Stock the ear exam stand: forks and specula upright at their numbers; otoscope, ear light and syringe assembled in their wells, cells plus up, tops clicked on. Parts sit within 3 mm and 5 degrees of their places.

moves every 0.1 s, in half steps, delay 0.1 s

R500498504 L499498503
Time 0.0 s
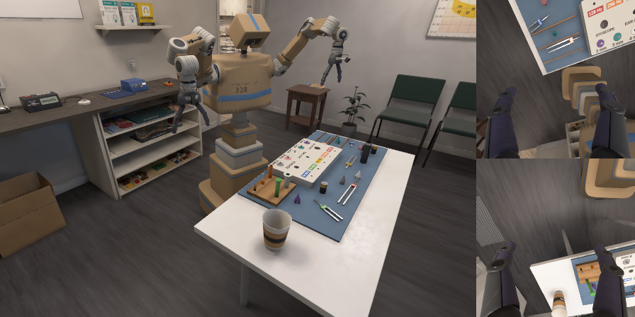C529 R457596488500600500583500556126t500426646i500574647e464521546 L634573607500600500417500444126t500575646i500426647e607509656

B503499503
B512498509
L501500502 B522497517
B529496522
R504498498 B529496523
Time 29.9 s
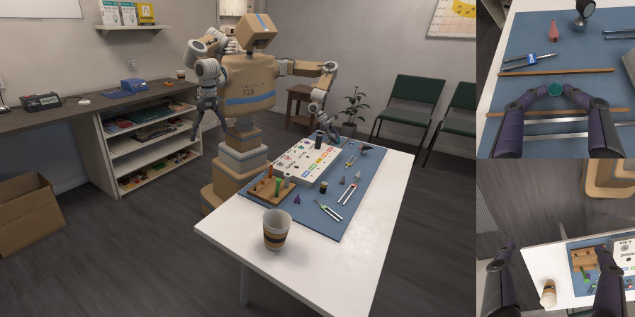C529 R477596471500600500578500563126t500426646i500574647e479521530 L650653582555571457439500421020t500518647i500481647e641566643

Lt500492497i500512496
Lt500488495i500518492
Lt500493498i500512496
Lt500495498i500510497
hold
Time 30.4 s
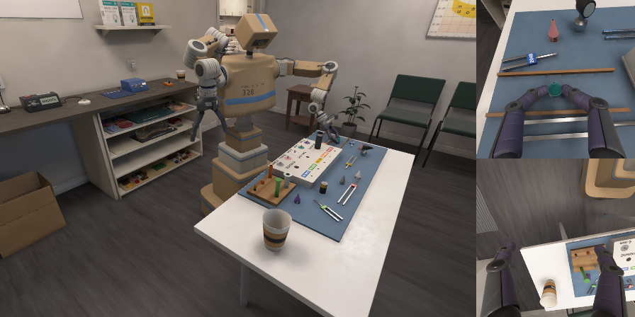C529 R477596471500600500578500563126t500426646i500574647e479521530 L650653582555571457439500421018t500517646i500482647e641566643

hold
L497488503
L490478507500502500500
L471466515500510500500
L450460520500518500500
L428460514500526500500t500493498
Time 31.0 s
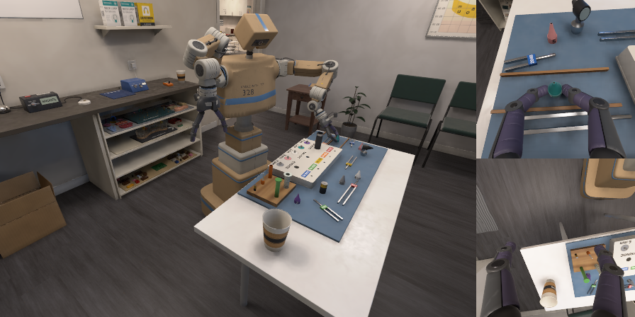C529 R477596471500600500578500563126t500426646i500574647e479521530 L646648583553571454435500424018t500517646i500482647e641562645

L414466502500530500500t500492497i500512495
L407470481500532500500t500491497i500515495
L410474463500532500500t500490496i500517493
L412476447500534500500t500491497i500514495e476488460
L419478439500534500500t500494498i500509497e480490469
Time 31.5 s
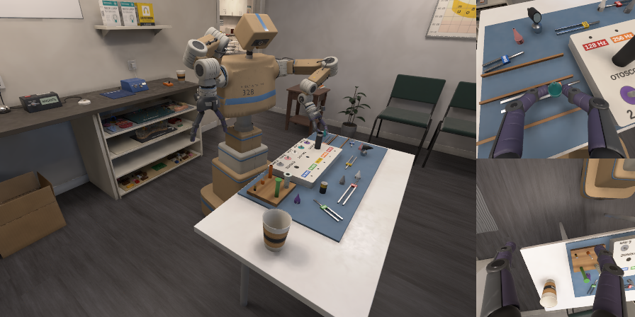C529 R477596471500600500578500563126t500426646i500574647e479521530 L624640578538571441416500445017t500517646i500483646e637558636

L424482435500534500500e484496474
L423486429500534500500t500493497i500511496
L423490429498534501500t500491497i500513495
L424492430498534501500t500490496i500515494
L424496435498530501500t500489496i500517493
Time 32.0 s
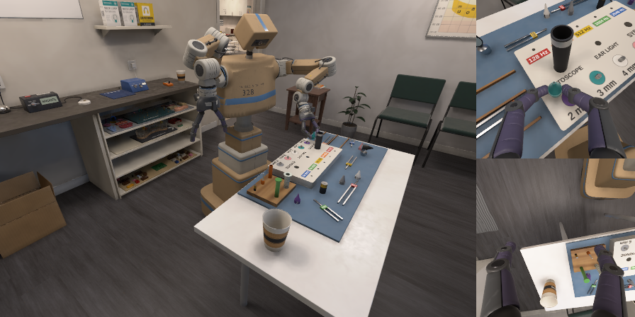C529 R477596471500600500578500563126t500426646i500574647e479521530 L603638560520571433404500472017t500517646i500482647e631558628

L431502445499522503500t500488495i500519492
L445504458499514503500t500487495i500520492
L464504476498508501500
L481502491t500489496i500517493
Lt500494498i500511496
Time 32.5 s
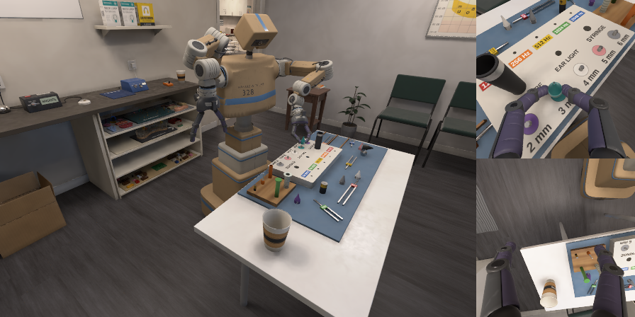C529 R477596471500600500578500563126t500426646i500574647e479521530 L589639548509571430401500487017t500516646i500483646e625561621

Lt500495498i500509497
hold
hold
hold
L500502504502500499500
L500504504
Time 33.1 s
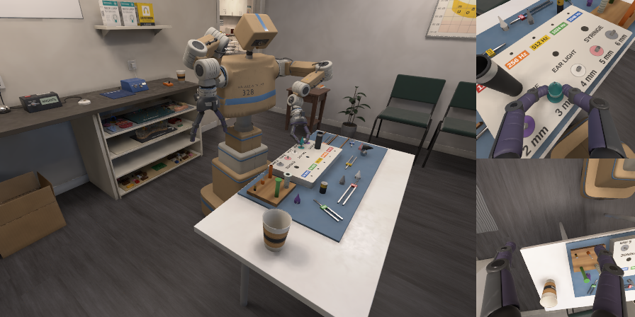C529 R477596471500600500578500563126t500426646i500574647e479521530 L588639548509571430401500487018t500517646i500483646e625562621

L500506504
L501508502
L501508502
L499508503
L499508503
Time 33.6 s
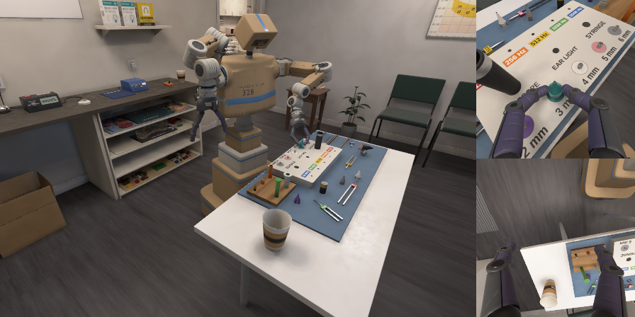C529 R477596471500600500578500563126t500426646i500574647e479521530 L589642548509571431401500487018t500517646i500483646e625563620

L499508503
L499506503
L499504503
hold
hold
